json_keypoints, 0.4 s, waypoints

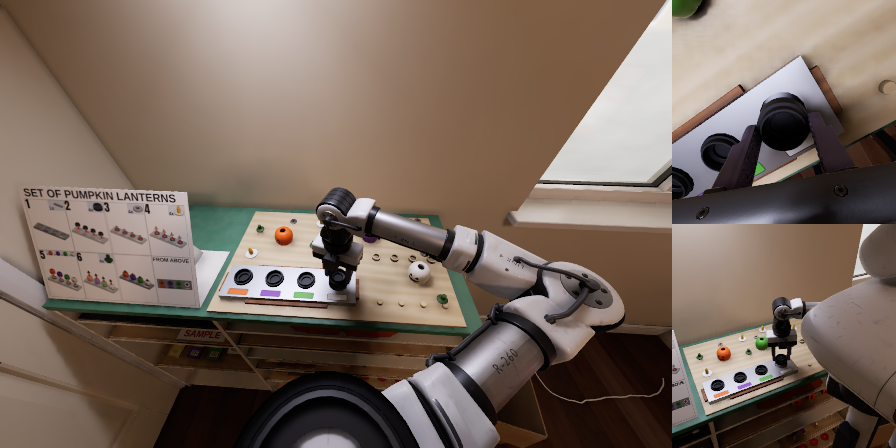R 595 -45 946, 0 -1 -100, -49 -87 1, 48. Base. Camera 253 -8 1449, 73 -7 -68, -9 -100 0
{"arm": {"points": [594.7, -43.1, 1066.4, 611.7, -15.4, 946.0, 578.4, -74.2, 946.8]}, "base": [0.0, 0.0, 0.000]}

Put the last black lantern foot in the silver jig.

{"arm": {"points": [594.3, -43.0, 1061.3, 608.9, -19.4, 941.0, 580.4, -69.7, 941.6]}, "base": [-0.2, -0.1, 0.000]}
